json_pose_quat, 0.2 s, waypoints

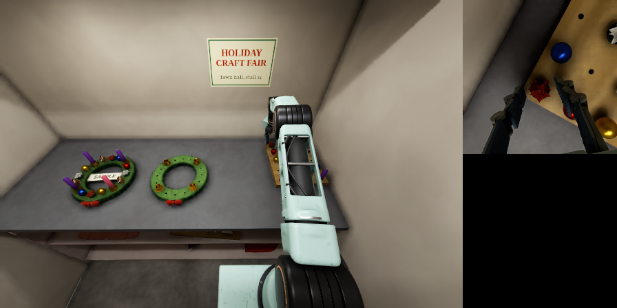R 739 -106 55, 13 -12 -98, -69 -73 0, 53. Base. Camera 1 135 726, 70 0 -72, -1 -100 0
{"arm": {"position": [0.739, -0.106, 0.055], "rotation": [0.032, 0.925, -0.369, 0.084], "gripper": 0.053}, "base": [0.000, 0.000, 0.000]}

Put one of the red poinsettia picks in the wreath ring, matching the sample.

{"arm": {"position": [0.740, -0.106, 0.055], "rotation": [0.031, 0.927, -0.363, 0.087], "gripper": 0.031}}
